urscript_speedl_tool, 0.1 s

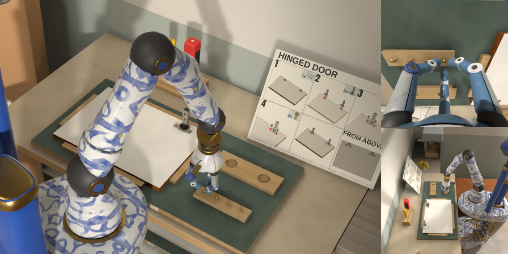R 98 1343 1209, -1 100 0, -47 0 88, 18, tips 0 -17 147, 15 9 147, -15 9 146. Base. Camera 1411, 3 68 73, 100 -4 0

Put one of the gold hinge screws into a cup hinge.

speedl(in_tool([0.005, 0.000, 0.025, 0.00, 0.00, 0.00]), a=5)
rq_move(222)
set_thumb([0.000, 0.000, 0.000])
set_index([0.000, 0.000, 0.000])
set_middle([0.000, 0.000, 0.000])
set_base([0.000, 0.000, 0.00])
